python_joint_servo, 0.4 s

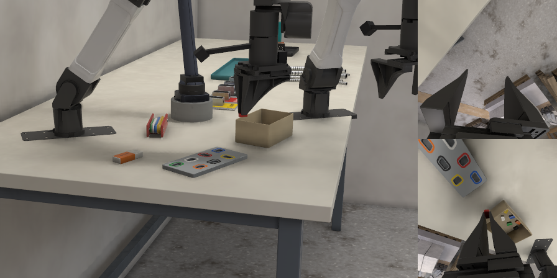R joints 60 34 70 77 90 -38, 274 20 84, 1 0 -100, -99 -14 -1, 9. L joints 1 24 73 82 92 3, 397 297 130, 1 3 -100, -4 100 3, 75. Camera 1514 -483 407, -91 32 -28, 33 95 1
right.servo_j([1.054, 0.585, 1.214, 1.338, 1.575, -0.657])
right.gripper.move(0.009)
left.servo_j([0.015, 0.418, 1.278, 1.431, 1.597, 0.055])
left.gripper.move(0.075)

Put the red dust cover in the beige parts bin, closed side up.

right.servo_j([1.173, 0.648, 1.123, 1.374, 1.578, -1.031])
right.gripper.move(0.005)
